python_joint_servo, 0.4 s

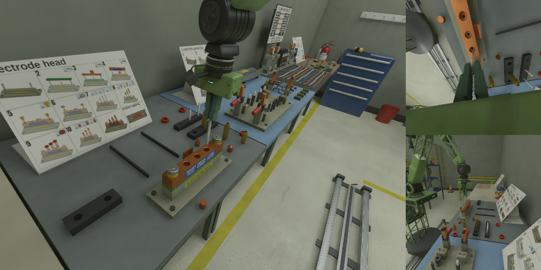R joints 5 30 116 0 33 78, 737 -65 187, 0 0 -100, 99 12 0, 7. Torso joints 683. Base. Camera 444 304 446, 54 -64 -55, -71 -70 12
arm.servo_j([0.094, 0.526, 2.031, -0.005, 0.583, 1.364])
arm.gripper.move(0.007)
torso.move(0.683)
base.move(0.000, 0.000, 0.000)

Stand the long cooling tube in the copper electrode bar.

arm.servo_j([0.094, 0.534, 2.042, -0.003, 0.566, 1.364])
arm.gripper.move(0.000)
